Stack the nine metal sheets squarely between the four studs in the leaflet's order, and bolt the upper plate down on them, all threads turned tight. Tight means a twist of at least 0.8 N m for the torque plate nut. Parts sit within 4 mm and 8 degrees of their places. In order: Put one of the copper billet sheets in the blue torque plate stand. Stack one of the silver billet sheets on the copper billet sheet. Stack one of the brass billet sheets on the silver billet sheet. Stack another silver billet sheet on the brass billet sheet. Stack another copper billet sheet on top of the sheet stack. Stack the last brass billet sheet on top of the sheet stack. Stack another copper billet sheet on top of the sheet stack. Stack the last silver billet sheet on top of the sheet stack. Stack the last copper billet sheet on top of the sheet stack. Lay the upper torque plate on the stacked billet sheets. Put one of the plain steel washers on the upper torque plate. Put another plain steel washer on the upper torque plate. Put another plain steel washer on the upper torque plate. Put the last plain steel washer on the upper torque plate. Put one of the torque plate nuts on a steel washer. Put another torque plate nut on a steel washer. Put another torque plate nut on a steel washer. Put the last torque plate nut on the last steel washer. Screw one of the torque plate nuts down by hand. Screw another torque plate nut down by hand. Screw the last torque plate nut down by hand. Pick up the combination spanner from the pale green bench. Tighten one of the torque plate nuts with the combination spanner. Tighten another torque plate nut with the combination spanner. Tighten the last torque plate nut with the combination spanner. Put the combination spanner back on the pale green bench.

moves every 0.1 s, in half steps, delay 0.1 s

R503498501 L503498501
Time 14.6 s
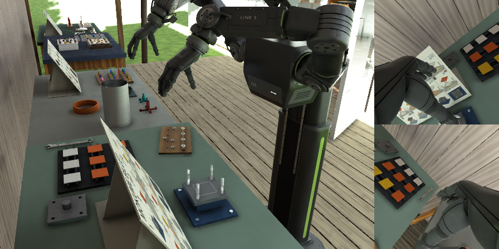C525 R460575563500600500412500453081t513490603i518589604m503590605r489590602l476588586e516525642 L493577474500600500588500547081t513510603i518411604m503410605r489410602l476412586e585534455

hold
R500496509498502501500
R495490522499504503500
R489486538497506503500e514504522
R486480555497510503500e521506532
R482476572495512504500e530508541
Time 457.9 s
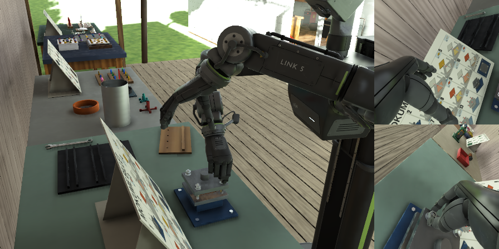C525 R524630443500600500524500403003t511529605i513550606m505538564r492535556l482534551e523577538 L501577416500600500598500480081t513510603i518411604m503410605r489410602l476412586e590552381

Rt502497500i499503500
Rt502495500i499506500
hold
Ri500503500
Rt499499500
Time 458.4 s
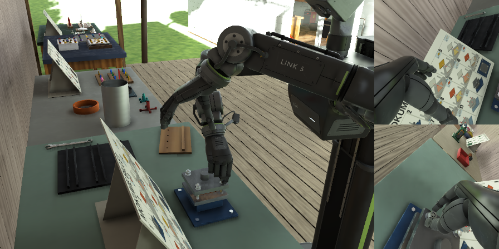C525 R524630443500600500524500403009t514524605i512555606m505538564r492535556l482534551e523577538 L501577416500600500598500480081t513510603i518411604m503410605r489410602l476412586e590552381

hold
Rt500500499
Rt499500500m500499499
Rr500499500l500499499
Rt499501500i500498500
Rt500506500i500494500
hold
Rt500505500i501493500
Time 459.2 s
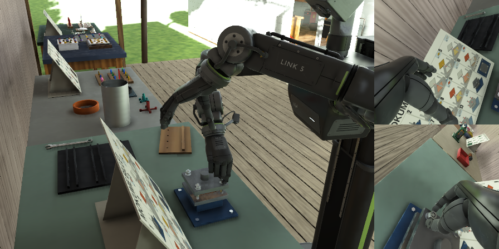C525 R524630443500600500524500403006t513526605i513552606m505537563r492534556l482533550e523577538 L501577416500600500598500480081t513510603i518411604m503410605r489410602l476412586e590552381

Rt500501500
Rt500506498i501494498m500500499r500500499
Ri501493497m500500497r500500497l501500498
Rt501506498
Ri501494498m500500497l501500498
Rm500500497r500500498l500500498
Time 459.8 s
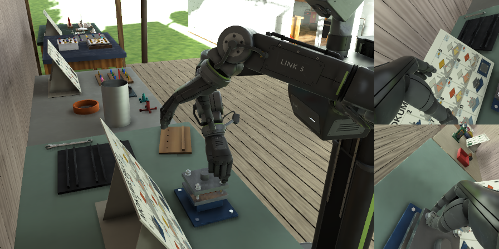C525 R524630442500600500524500403003t513528605i513550606m505537560r492534553l482533548e523577538 L501577416500600500598500480081t513510603i518411604m503410605r489410602l476412586e590552381

hold
hold
hold
Rm500500499r500501499l500501499
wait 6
Rt501504499i501496499m500500501r500500501l500500501
Rt500497500i500503500m500500502r500500502
Rt499495500i500505500l500500502
Rt496496500i503503500m500500502r500500502
Rt492500500i507500500m500500502r500500502l500500502
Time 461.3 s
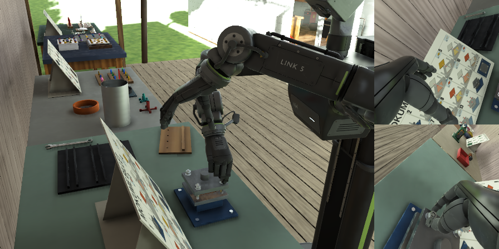C525 R524630443500600500524500403006t513526605i513552606m506537559r492534552l482534547e523577538 L501577416500600500598500480081t513510603i518411604m503410605r489410602l476412586e590552381

Rt490504500i510496500m500500502
Rt491505500i508495500m500500502r500500502
Rt497506500i503494500l501500501
Rt503507500i498493499
Rt507508499i495492498
